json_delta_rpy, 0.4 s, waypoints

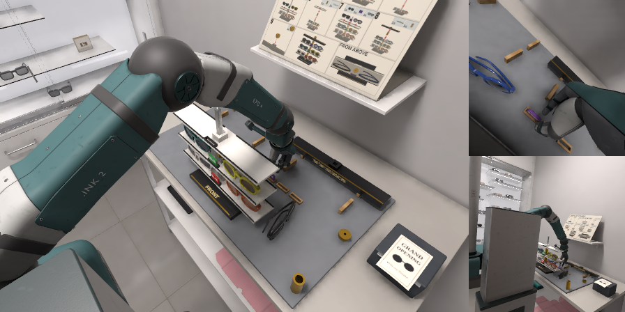R 124 -614 60, 3 34 -94, 0 -94 -34, 8, tips 15 30 124, 15 63 126, 7 44 75. Base. Camera -238 -161 712, 55 -44 -71, -65 -76 -3

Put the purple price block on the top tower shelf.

{"arm": {"position": {"x": 0.2, "y": 0.5, "z": -19.3}, "rotation": {"roll": -0.1, "pitch": -0.1, "yaw": -0.1}, "thumb": {"thumb_x": 0.1, "thumb_y": -0.4, "thumb_z": 0.1}, "index": {"index_x": -0.3, "index_y": 0.3, "index_z": 0.0}, "middle": {"middle_x": 0.0, "middle_y": 0.0, "middle_z": 0.1}}, "base": {"forward": -0.1, "left": 0.0, "turn_left": 0.0}}
